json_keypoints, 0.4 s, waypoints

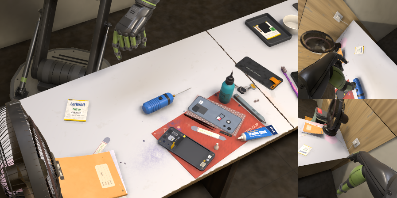R 425 28 303, 0 0 -100, 100 0 0, 96, tips 15 -12 123, 21 106 124, 4 106 125, -13 107 122, -28 104 102. L 401 416 181, 14 19 -97, -79 61 1, 46, tips 15 -5 124, 15 -89 125, 6 -44 74, -10 -40 66, -21 -39 60. Camera 1325 641 1065, -65 -11 -76, -24 97 6
{"right": {"points": [425.6, 28.4, 422.8, 367.4, 28.2, 302.9, 483.4, 28.1, 302.7], "thumb": [14.9, -12.0, 123.1], "index": [21.1, 105.6, 124.2], "middle": [3.9, 106.3, 125.3], "ring": [-12.6, 106.7, 121.6], "little": [-28.2, 104.3, 102.2]}, "left": {"points": [384.8, 393.2, 297.6, 374.9, 435.9, 181.1, 427.3, 395.5, 180.6], "thumb": [15.4, -5.0, 124.2], "index": [15.4, -88.7, 125.0], "middle": [6.0, -43.7, 74.2], "ring": [-9.7, -40.1, 66.1], "little": [-21.4, -39.3, 59.5]}}

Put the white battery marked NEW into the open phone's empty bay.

{"right": {"points": [425.4, 28.3, 422.8, 367.3, 28.2, 302.9, 483.3, 28.2, 302.7]}, "left": {"points": [410.2, 344.1, 258.6, 434.7, 395.6, 147.8, 466.2, 335.8, 147.5], "thumb": [15.3, -4.0, 124.0], "index": [15.5, -89.6, 124.8], "middle": [6.0, -43.8, 74.7], "ring": [-9.7, -40.0, 66.3], "little": [-21.4, -39.4, 59.9]}}
